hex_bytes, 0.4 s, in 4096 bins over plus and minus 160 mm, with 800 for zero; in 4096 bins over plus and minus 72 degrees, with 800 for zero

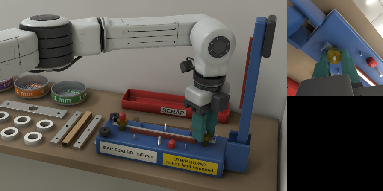R 150 539 823, 0 100 0, -78 0 -63, 23. Camera 618, 1 48 88, 100 -3 0

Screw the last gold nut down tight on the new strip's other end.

7F67F68017FF8018EBCC9
